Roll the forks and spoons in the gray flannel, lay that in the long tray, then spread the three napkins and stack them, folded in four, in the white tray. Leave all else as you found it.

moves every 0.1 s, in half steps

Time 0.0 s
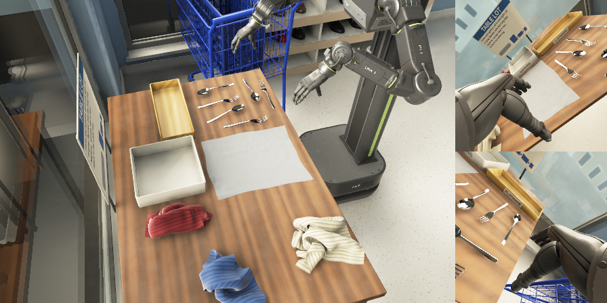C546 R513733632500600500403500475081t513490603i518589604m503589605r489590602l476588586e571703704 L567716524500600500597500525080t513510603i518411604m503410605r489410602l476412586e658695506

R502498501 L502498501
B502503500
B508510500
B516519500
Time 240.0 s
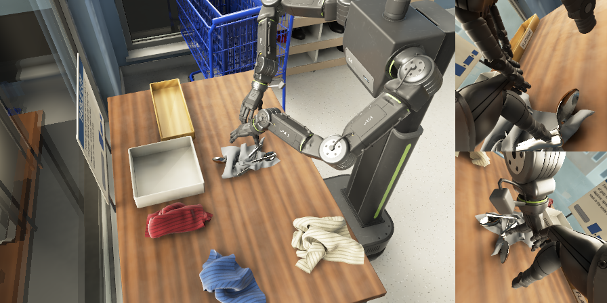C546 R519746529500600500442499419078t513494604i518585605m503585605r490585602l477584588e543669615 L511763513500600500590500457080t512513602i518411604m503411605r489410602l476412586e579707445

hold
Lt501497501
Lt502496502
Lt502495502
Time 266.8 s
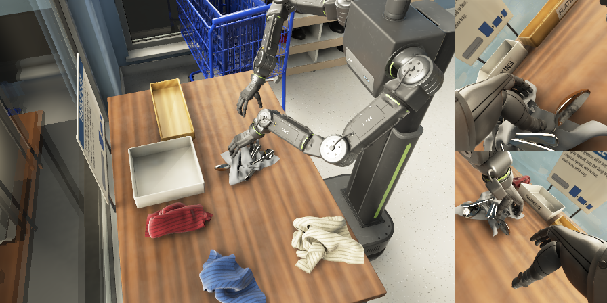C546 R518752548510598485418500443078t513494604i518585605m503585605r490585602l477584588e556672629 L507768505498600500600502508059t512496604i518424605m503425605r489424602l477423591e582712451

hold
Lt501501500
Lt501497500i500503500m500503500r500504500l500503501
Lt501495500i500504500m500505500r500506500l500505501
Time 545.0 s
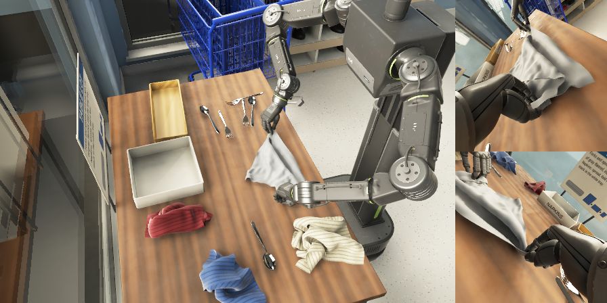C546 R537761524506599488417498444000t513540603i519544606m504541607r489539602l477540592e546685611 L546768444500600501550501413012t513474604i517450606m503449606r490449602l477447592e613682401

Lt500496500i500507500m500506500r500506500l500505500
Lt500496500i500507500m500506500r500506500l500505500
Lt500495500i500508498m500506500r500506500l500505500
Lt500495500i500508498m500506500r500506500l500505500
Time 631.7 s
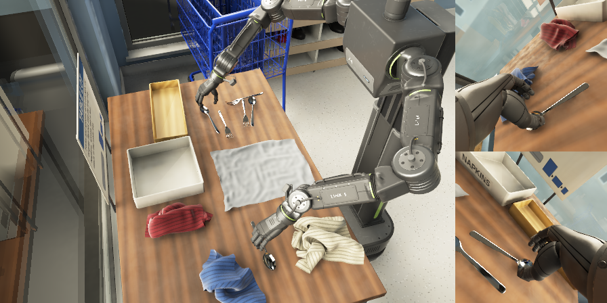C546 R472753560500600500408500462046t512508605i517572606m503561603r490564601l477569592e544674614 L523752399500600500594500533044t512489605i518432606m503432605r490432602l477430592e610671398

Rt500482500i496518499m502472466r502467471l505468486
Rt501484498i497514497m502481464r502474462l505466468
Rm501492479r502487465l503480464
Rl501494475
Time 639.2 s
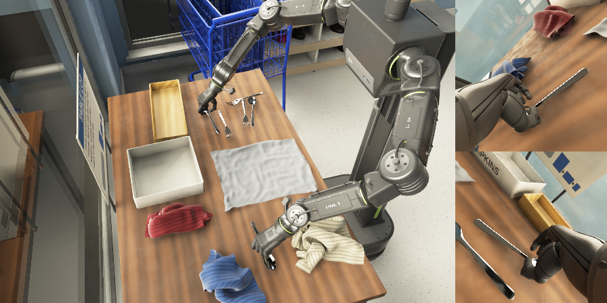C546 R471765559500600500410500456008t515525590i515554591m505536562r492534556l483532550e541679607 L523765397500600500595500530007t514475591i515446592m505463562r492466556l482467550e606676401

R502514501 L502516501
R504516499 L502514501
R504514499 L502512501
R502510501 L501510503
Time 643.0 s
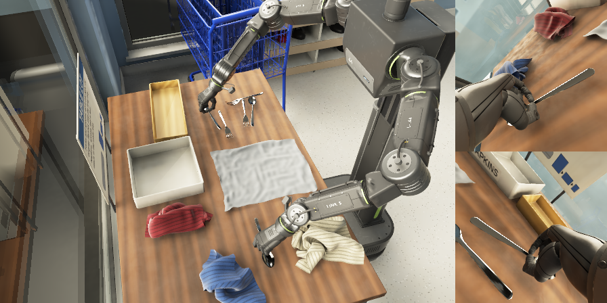C546 R471763559500600500410500456000t514531590i516544591m505538554r491535549l482534544e542678608 L523763397500600500595500530000t515469590i517456591m505463555r492465548l482465544e606676401

R504478499 L502478501
R502482501 L501482503
R502486501 L501486503
R502492501
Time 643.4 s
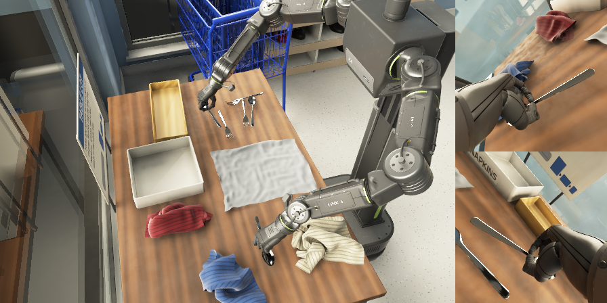C546 R471761559500600500410500456000t514531590i516544591m505538554r491535549l482534544e542677609 L523761397500600500595500530000t515469590i517456591m505463555r492465548l482465544e607674400

hold
hold
R505496497 L503496505
R506494494 L503494511
R510492489 L503492524
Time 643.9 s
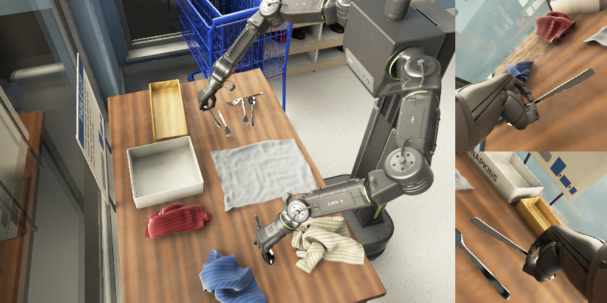C546 R471760559500600500410500456000t514531590i516544591m505538554r491535549l482534544e542677609 L523760398500600500595500530000t515469590i517456591m505463555r492465548l482465544e607674400

R514490484 L501490536
R518488478500502500500 L498490550
R523488474 L496490562
R526492471500504500500 L493492573e480506508
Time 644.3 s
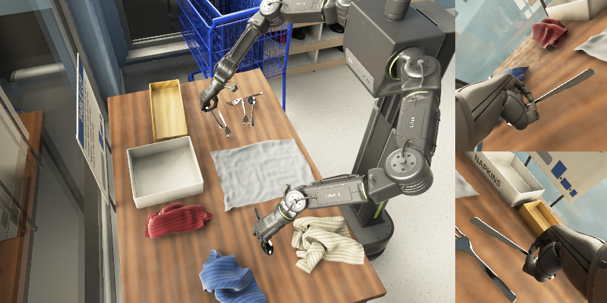C546 R474758555500600500410500457000t514531590i516544591m505538554r491535549l482534544e542677610 L522759406500600500595500530000t515469590i517456591m505463555r492465548l482465544e608675400

R529494470 L490494581e475506511
R528498471500504500500 L489496585
R530498472498504499500 L489498585
R531498470498506499500 L489500585
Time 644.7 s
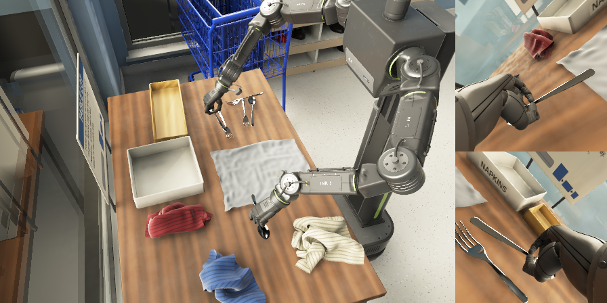C546 R478758550501600500409500459000t514531590i516544591m505538554r491535549l482534544e543678610 L520758420500600500595500530000t515469590i517456591m505463555r492465548l482465544e604676402

R533498471e496506492 L488500587
R531498470500506500500 L488500587
R531498470 L488498587
R531498470500504500500 L488498587e457514528
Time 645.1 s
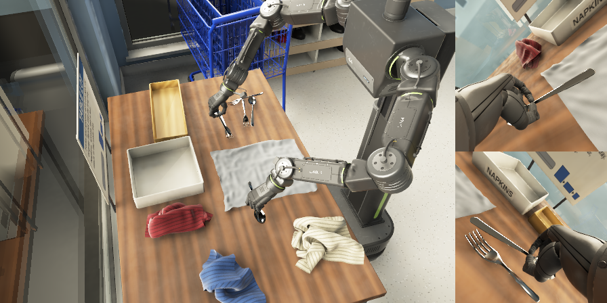C546 R483758545501600500408500462000t514531590i516544591m505538554r491535549l482534544e543679610 L518758434500600500595500530000t515469590i517456591m505463555r492465548l482465544e599679405

R530498472500504500500 L488500587t502495498i500503499
R531498470500506500500 L488500587500498500500
R531500470 L488500587
R531498470500506500500 L488498587
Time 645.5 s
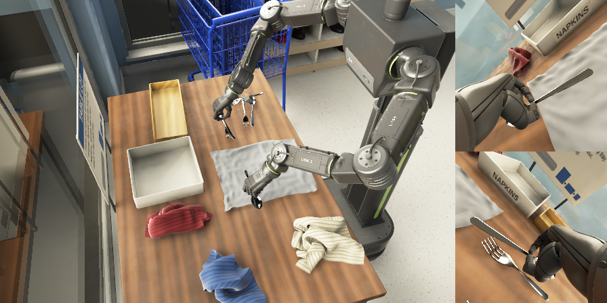C546 R488758540501600500407500464000t514531590i516544591m505538554r491535549l482534544e543680608 L516759449500600500595500531000t515469591i516455592m505463555r492465548l482465544e592682410

R531498470 L489498585e453516541
R530498472500504500500 L489498585
R531500470500504500500 L487498584
R528498473500504500500 L489498578
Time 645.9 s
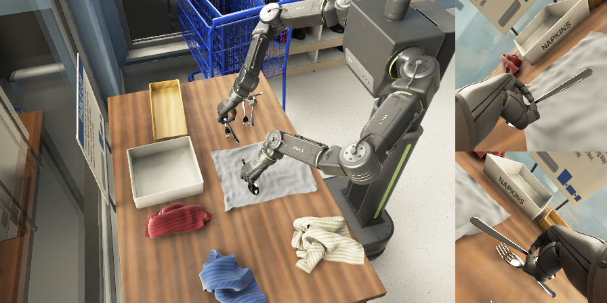C546 R493758535501600500406500467000t514531590i516544591m505538554r491535549l482534544e542682607 L514759463500600500595500531000t515468591i516455592m505463555r492465548l482465544e585685417

R525498475500504500500 L490498568
R518498483 L493498553
R514498488500502500500 L496500537
R509498492 L499500521
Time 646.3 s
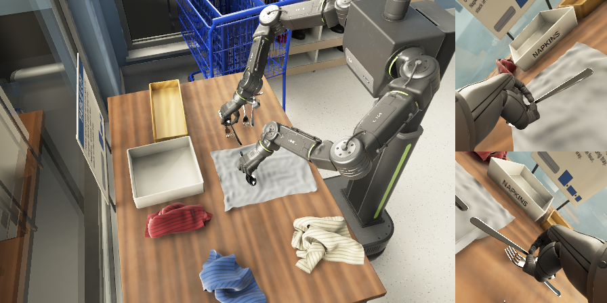C546 R495758532501600500405500469000t514531590i516544591m505538554r491535549l482534544e542684605 L512759471500600500595500531000t515468591i516455592m505463555r492465548l482465544e580688423

R506498496
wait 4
L503498499
Rt502505498i501498499 L503498497
hold
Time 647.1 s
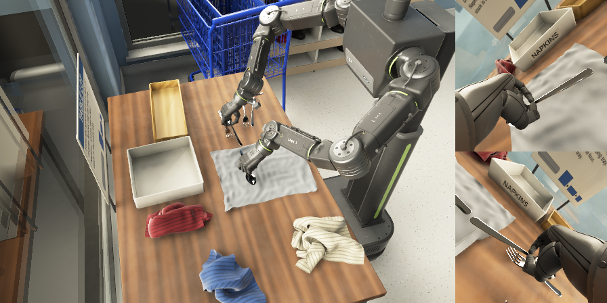C546 R496758532501600500405501469000t515531590i516544591m505538554r491535549l482534544e542684605 L512759472500600500595500531000t515468591i516455592m505463555r492465548l482465544e580688424

hold
hold
L502502501500498500500
L502508501500496500500
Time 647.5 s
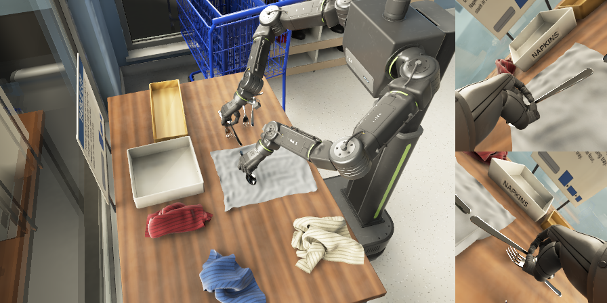C546 R496758532501600500405501469000t515531590i517544591m505538554r491535549l482534544e542684605 L512759472500600500595500531000t515468591i516455592m505463555r492465548l482465544e580688424

L502516501500494500500
L503522499500492500500e493508515
L503526499500492500500
L503528499500492500500
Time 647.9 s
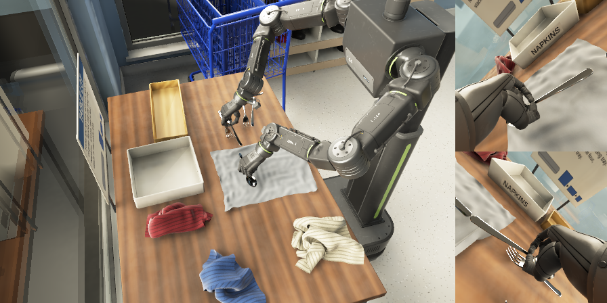C546 R496758532501600500405501469000t515531590i517544591m505538554r491535549l482534544e542684605 L512762472500600500594500534000t515468591i516455592m505463555r492465548l482465544e579690425

L502526501500494500500
L502522501499494502500
L502518501
L502514501
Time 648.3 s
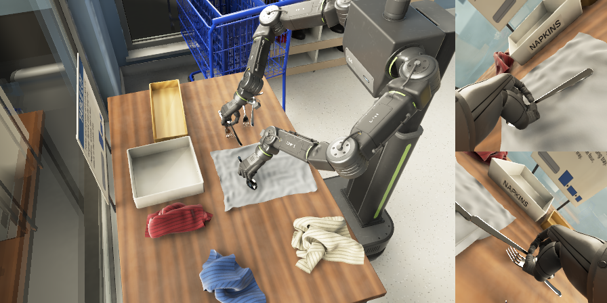C546 R496758532501600500405501469000t515531590i517544591m505538554r491535549l482534544e542684605 L512767472500600500592500538000t515468591i516455592m505463555r492465548l482465544e579692427

L502510501
L502508501
hold
hold
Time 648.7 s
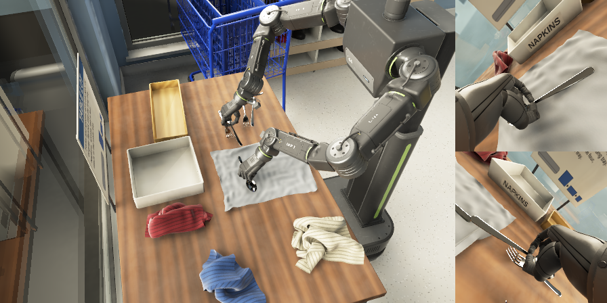C546 R496758532501600500405501469000t515531590i517544591m505538554r491535549l482534544e542684605 L512768472500600500592500538000t515468591i516455592m505463555r492465548l482465544e580693428

hold
Lt500498498i500502499
Lt500500501i500501500
Lt500501500i500499500
Lt500502500i500498500
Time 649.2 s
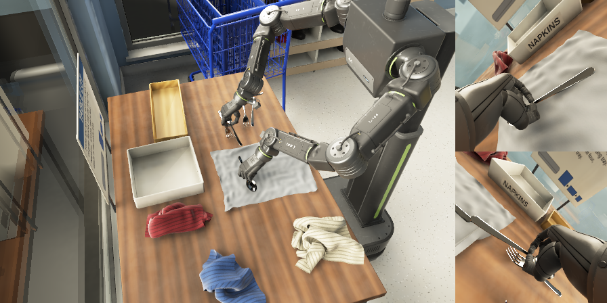C546 R496758532501600500405501469000t515531590i517544591m505538554r491535549l482534544e542684605 L512768472500600500592500538000t515469591i516455592m505463555r492465548l482465544e579693428

Lt500503500i500497500
Lt500504500i500496500
Lt500507500i499491500m500500503r500500502l500501502
Lt500504500m500500505l500501503
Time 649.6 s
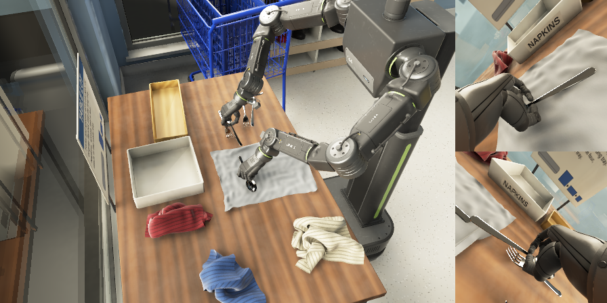C546 R496758532501600500405501469000t515531590i517544591m505538554r491535549l482534544e542684605 L512769472500600500592500538004t515473591i516450592m505463555r492465549l482465545e580693428

Li499495500m500500505r500501505l500500503
Lt499501500m500500504l500500502
Lm500500503r500501504
Ll500500501
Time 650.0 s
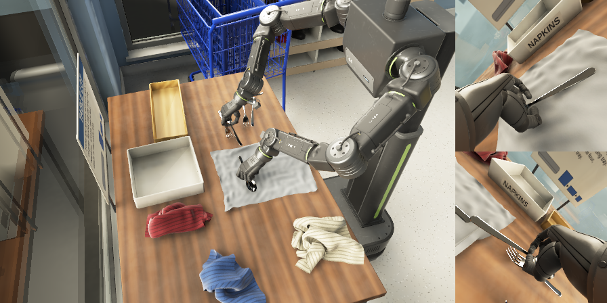C546 R496758532501600500405501469000t515531590i517544591m505538554r491535549l482534544e542684605 L512769472500600500592500538009t515476591i515445592m505463561r492466554l482466548e580693428

Ll501501502
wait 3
L503494499
L503488499
L502478501
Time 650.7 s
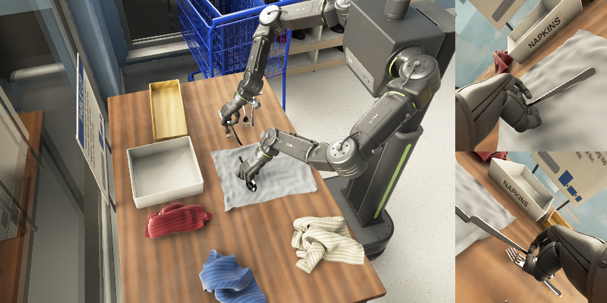C546 R496758532501600500405501469000t515531590i517544591m505538554r491535549l482534544e542684605 L512768472500600500592500538009t514476591i515445592m505463562r492466555l483467549e580693428

L504472501
L504466501
R503498499 L503462499
R506498494 L504462495500502500500
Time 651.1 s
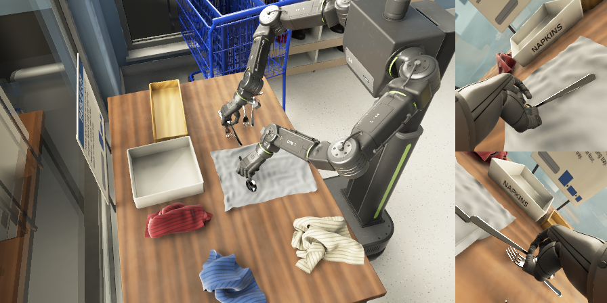C546 R496758532501600500405501469000t515531590i517544591m505538554r491535549l482534544e542684605 L512763472499600500592500538009t514476591i515445592m505463562r492466555l483467549e580691426

R509498486499502502500 L506464487501504498500
R516498471 L511470472501510498500e510472470
R521500456e488508467 L516474459500514500500
R527500444500502500500 L519478447500516500500
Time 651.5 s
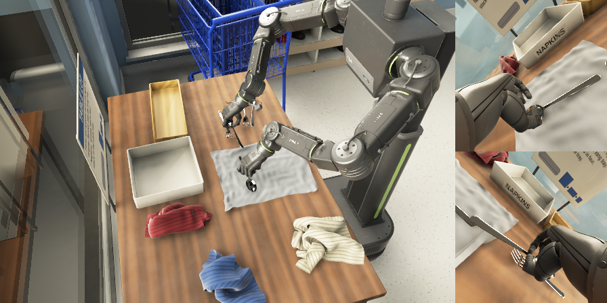C546 R497758528500600499405500469000t515531590i517544591m505538554r491535549l482534544e541685602 L513758468500600500594500534009t514476591i515445592m505463562r492466555l483467549e581687421

R529500436 L521480442500518500500
R530500434500502500500 L522480440500520500500
R529500436500502500500 L522480440500520500500
R529498436 L522482440500520500500
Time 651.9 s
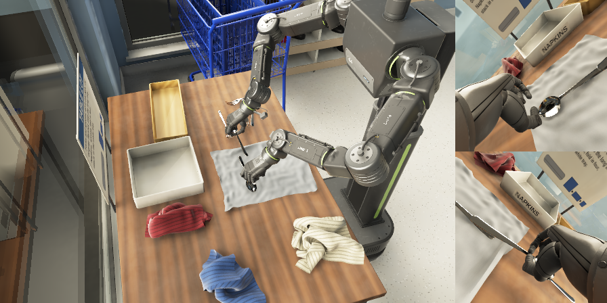C546 R502758517500600500404500470000t515531590i517544591m505538554r491535549l482534544e539688594 L517755458500600500597500524009t514476591i515445592m505463562r492466555l483467549e588682413

R530498434500502500500e490514440 L522480440500520500500
R532500435500502500500e493512439 L522480440500520500500
R532500435500504500500e495512439 L521480442500520500500
R531500437e497514438 L521482442500520500500
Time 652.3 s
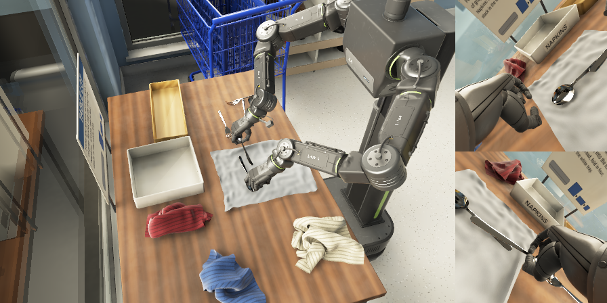C546 R506759506500600500404500472000t515531590i517544591m505538554r491535549l482534544e538690585 L520752448500600500599500512009t514476591i515445592m505463562r492466555l483467549e596677406

R529500436 L521480442500520500500
R529500436499502502500 L522480440500520500500e538462473
R529500436 L522480440500520500500e537464476
R529500438499502502500 L521480442500518500500
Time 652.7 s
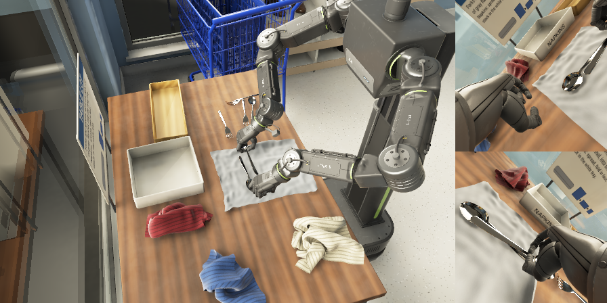C546 R511759495500600500404500473000t515531590i517545591m505538554r491535549l482534544e538693574 L523749438500600500600500500009t514476591i515445592m505463562r492466555l483467549e604672401

R528498442500502500500 L519482447500518500500
R524498453 L516486459500514500500
R517498468 L510488470500510500500
R510500482
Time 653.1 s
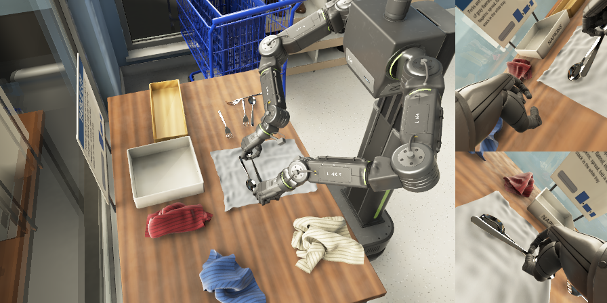C546 R515759486500600500403500474000t515531590i517545591m505538554r491535549l482534544e540694566 L526746430499600500600501492009t514476591i515445592m505463562r492466555l483467549e609668398

L504494495
hold
hold
hold
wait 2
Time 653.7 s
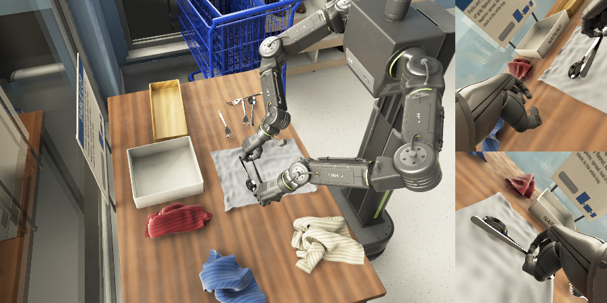C546 R515759485500600500403500474000t515531590i517545591m505538554r491535549l482534544e540695565 L526746429500600500600500491009t514476591i515445592m505463562r492466555l483467549e610667398

L501500504
R501496504
L503498505
hold
hold
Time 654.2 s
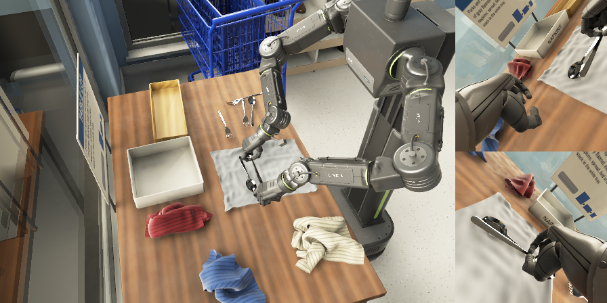C546 R515759485500600500403500474000t515531590i517545591m505538554r491535549l482534544e540695565 L526746429500600500600500491009t514476591i515445592m505463562r492466555l483467549e610667398

L501498503
hold
R501500503
R501502503
R503506503
R503514503
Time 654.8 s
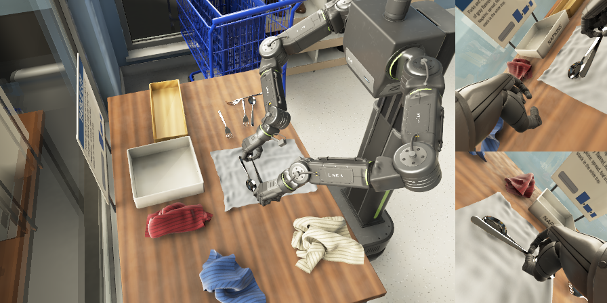C546 R515759485500600500403500474000t515531590i517545591m505538554r491535549l482534544e540695565 L526746429500600500600500491009t514476591i515445592m505463562r492466555l483467549e609667398

R503520503
R501524503
R501524503
R501522503
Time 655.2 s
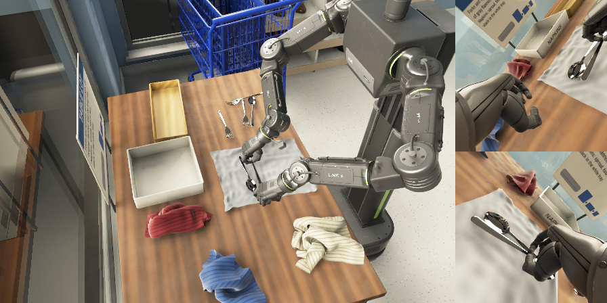C546 R515763485500600500403500474000t515531590i517545591m505538554r491535549l482534544e541697565 L526746429500600500600500491009t514476591i515445592m505463562r492466555l483467549e609667398

R503520503
R503516503e502504492
R501514503e501502492
R501510503
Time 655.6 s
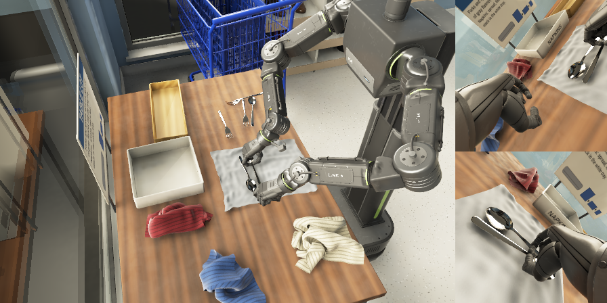C546 R516767485500600500403500474000t515531590i517545591m505538554r491535549l482534544e542698564 L526746429500600500600500491009t514476591i515445592m505463562r492466555l483467549e609667398

R502506501
hold
hold
hold
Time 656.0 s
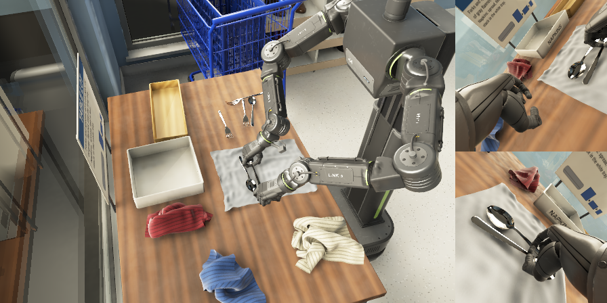C546 R516768485500600500403500474000t516531590i517545591m505538554r491535549l482534544e542698564 L526746429500600500600500491009t514476591i515445592m505463562r492466555l483467549e610668398

Rt501503498i500498500
Rt500501499i500499500
Rt500499500i500501500
Rt500498500i500501499
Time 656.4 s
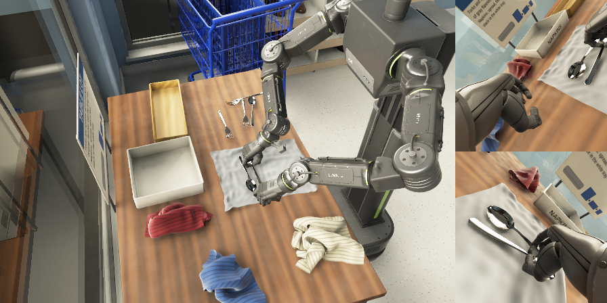C546 R516768485500600500403500474000t515531590i517545592m505538554r491535549l482534544e542698564 L526746429500600500600500491009t514476591i515445592m505463562r492466555l483467549e610668398

Rt500498500i500502499
Rt500496500i500505500m500500501r500500501l500500501
Rt500495500i499508500m500499504r500500503
Rt499496500m500499506l501498503
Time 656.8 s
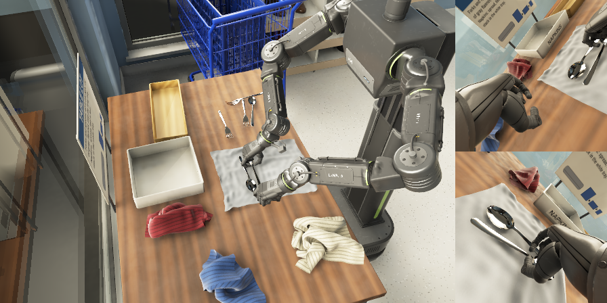C546 R516768485500600500403500474005t515526590i516551591m505537556r491535550l482534545e542698564 L526746429500600500600500491009t514476591i515445592m505463562r492466555l483467549e610668398

Ri498504500m500499506r500500503l501499504
Rm500500504
Rr500500502l500500503
Rm500500501
Rm500500501r500500501
Rr500500501
hold
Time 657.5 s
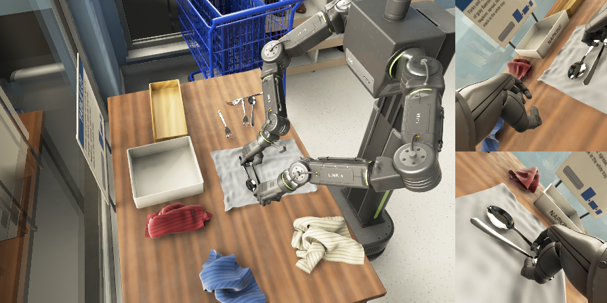C546 R516768485500600500403500474008t514525590i515554591m506536562r491535555l482533550e542698564 L526746429500600500600500491009t514476591i515445592m505463562r492466555l483467549e610668398

Rr500499501
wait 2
R501494503r500499501
R501488503
R499478502
R501470503
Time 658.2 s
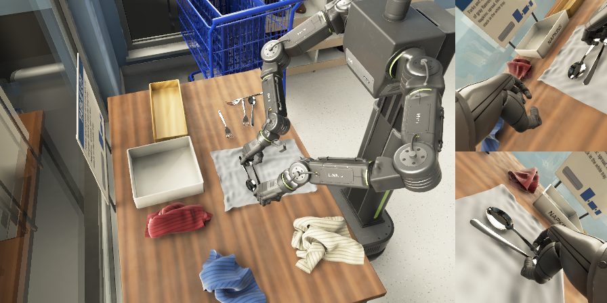C546 R516766485500600500403500474008t514525590i515554591m506536562r491534556l482533550e541698564 L526746429500600500600500491009t514476591i515445592m505463562r492466555l483467549e610668398

R501464504
R501462509500502500500
R503464528500504500500
R504468552500506500500e487482546
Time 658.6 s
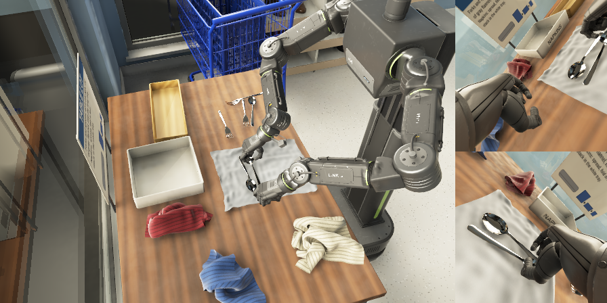C546 R516760486500600500403500475008t514525590i515554591m506536562r491533556l482533550e540695566 L526746429500600500600500491009t514476591i515445592m505463562r492466555l483467549e610668398

R508474585500508500500e488482576
R510480611500510500500e493482597
R510486630500512500500e502484614
R509488638501512498500e509482619
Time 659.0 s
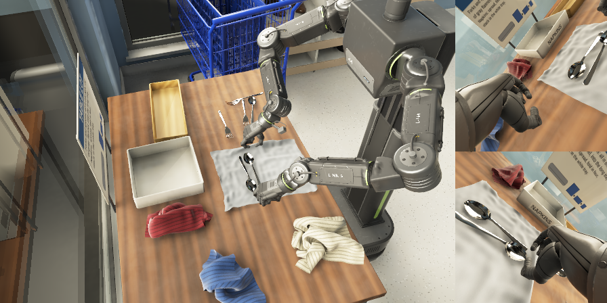C546 R517756502500600499402499480008t514525590i515554591m506536562r491533556l482533550e539693581 L526746429500600500600500491009t514476591i515445592m505463562r492466555l483467549e610667398

R511488638501514498500e517480621
R513488639503514499500e526476620
R513488639502514501500e533472618
R513488639501514498500e542466617
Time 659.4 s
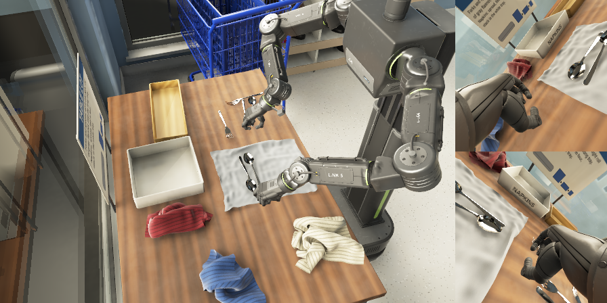C546 R519754525500600499401500487008t514525590i515554591m506536562r491533556l482533550e543689601 L526746429500600500600500491009t514476591i515445592m505463562r492466555l483467549e610667398

R511490638501512498500e547464612
R511492634501512498500e554462606
R507500625500514500500e554464591
R505506613502514501500
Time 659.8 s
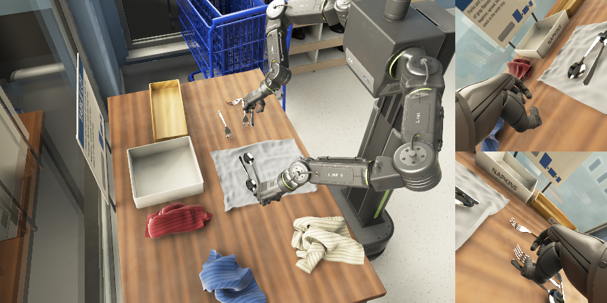C546 R520753544500600499400500494008t514525590i515554591m506536562r491533556l482533550e551683620 L526746430500600500600500491009t514476591i515445592m505463562r492466555l483467549e610668398

R504512602502514501500
R503516594503514499500
R503518587500514500500
R501518580500512500500
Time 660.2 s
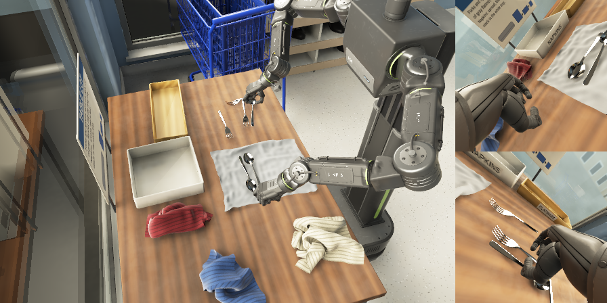C546 R521755563500600500400500503008t514525590i515554591m506536562r491533556l482533550e560679630 L526746430500600500600500491009t514476591i515445592m505463562r492466555l483467549e609667398

R502516564500510500500
R501510547
R502506526500504500500
hold
